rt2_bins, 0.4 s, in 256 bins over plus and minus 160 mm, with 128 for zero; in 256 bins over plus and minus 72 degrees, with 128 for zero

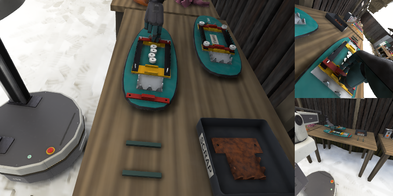R 710 115 918, -2 -3 -100, 10 -99 3, 12, tips 16 35 122, 24 62 123, 6 60 123, -8 29 64, -17 31 57. Base. Camera 705 -640 1338, 1 68 -73, 99 10 10

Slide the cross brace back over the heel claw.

0 128 128 128 128 128 128 206 128 125 128 128 131 128 128 131 128 128 128 128 128 128 128 128 128 128
